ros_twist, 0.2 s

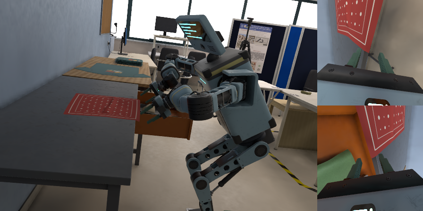R 498 -198 185, 76 -1 -65, 65 -1 76, 50. L 491 195 188, 75 -2 -66, -66 0 -75, 50. Base. Camera 541 1458 618, -8 -96 -27, -99 5 13

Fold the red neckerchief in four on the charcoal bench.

right_twist: {linear: {x: 0.033, y: -0.003, z: -0.033}, angular: {x: 0.02, y: -0.59, z: 0.00}}
right_gripper: {position: 0.050}
left_twist: {linear: {x: 0.041, y: -0.003, z: -0.028}, angular: {x: -0.05, y: -0.61, z: 0.00}}
left_gripper: {position: 0.050}
cmd_vel: {linear: {x: 0.000, y: 0.000}, angular: {z: 0.00}}
